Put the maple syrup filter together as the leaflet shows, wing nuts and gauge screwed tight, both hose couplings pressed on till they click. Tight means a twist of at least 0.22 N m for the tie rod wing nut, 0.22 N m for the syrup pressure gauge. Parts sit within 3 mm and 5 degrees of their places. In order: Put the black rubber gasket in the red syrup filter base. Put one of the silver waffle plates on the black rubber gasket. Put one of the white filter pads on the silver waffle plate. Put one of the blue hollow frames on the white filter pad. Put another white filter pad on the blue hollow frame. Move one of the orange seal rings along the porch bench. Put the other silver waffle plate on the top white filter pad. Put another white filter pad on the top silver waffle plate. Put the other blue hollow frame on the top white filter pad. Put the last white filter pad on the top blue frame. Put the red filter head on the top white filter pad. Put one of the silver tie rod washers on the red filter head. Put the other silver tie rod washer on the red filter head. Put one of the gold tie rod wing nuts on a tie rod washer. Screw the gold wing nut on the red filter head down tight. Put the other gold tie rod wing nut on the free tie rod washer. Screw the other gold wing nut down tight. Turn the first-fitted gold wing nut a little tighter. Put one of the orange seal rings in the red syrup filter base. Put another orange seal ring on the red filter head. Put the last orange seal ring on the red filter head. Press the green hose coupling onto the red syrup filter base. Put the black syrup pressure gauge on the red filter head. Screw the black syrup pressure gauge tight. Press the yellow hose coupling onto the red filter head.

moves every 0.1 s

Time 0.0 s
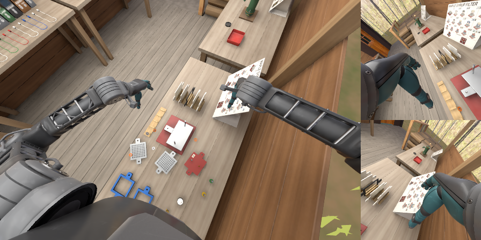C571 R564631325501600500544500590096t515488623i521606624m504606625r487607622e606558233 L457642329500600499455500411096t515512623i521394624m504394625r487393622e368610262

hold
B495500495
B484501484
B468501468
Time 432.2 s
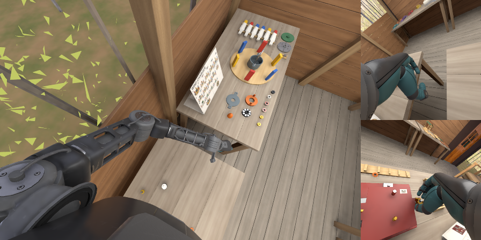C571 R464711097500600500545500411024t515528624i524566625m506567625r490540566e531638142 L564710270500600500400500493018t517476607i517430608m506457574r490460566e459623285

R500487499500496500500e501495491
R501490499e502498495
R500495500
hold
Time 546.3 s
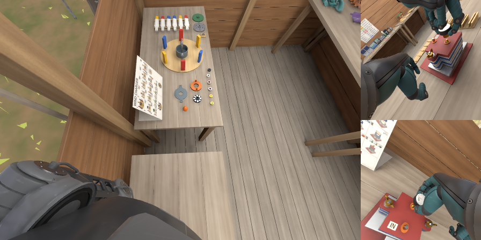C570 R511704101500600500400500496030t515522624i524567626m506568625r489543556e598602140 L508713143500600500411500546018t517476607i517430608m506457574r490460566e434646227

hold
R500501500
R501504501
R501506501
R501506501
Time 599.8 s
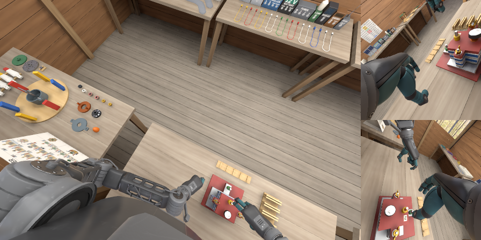C571 R578678201500600500445500584061t515509624i524585625m507584625r490540566e620551150 L524699227500600500416500446039t515491616i515416617m506457574r490460566e417644245

done
